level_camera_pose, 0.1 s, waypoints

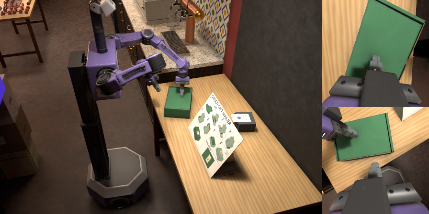R -45 1106 1573, 45 89 -6, -14 1 -99, 0. L 118 1184 1630, -5 94 -34, -100 -6 -2, 0. Base. Camera 1279, -2 62 78, 100 3 0
R489776643545589494486501401000 L530796658495594466400494498000 B500500500

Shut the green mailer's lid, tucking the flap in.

R489776643545589493485500401000 L530798657495594466400494498000
